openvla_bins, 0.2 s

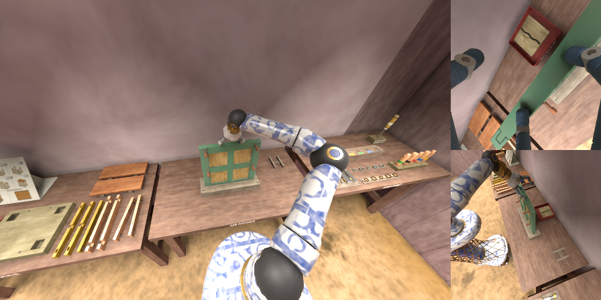R 24 -65 822, -9 22 97, 14 97 -21, 97, tips 0 -58 146, 51 25 146, -50 24 146. Base. Head -10 43. Camera 942, 0 -73 -68

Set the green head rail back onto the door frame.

129 122 111 127 129 130 136 128 136 127 122 122 127 134 121 127 128 128 128 128 128
